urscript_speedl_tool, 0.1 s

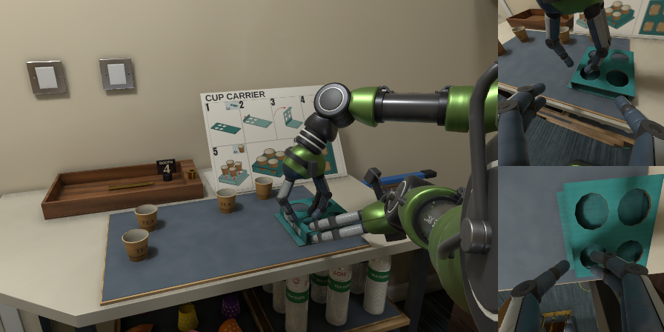R 113 371 682, 4 100 1, 95 -5 30, 29, tips 0 -25 146, 12 21 147, -12 21 147. L 171 363 608, -52 55 65, 83 14 55, 103, tips 0 60 146, 12 -60 147, -12 -60 147. Base. Camera 1257, -1 36 93, 100 2 0

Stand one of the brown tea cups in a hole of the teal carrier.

speedl(in_tool([-0.030, 0.056, -0.038, 0.13, -0.01, 0.04]), a=5) # right
rq_move(203) # right
set_thumb([0.000, 0.009, -0.002]) # right
set_index([0.000, 0.000, 0.000]) # right
set_middle([0.000, 0.000, 0.000]) # right
speedl(in_tool([0.056, 0.008, 0.055, -0.11, -0.15, 0.07]), a=5) # left
rq_move(86) # left
set_thumb([0.000, -0.038, 0.004]) # left
set_index([0.000, 0.039, 0.002]) # left
set_middle([0.000, 0.038, 0.002]) # left
set_base([0.000, 0.000, 0.00])
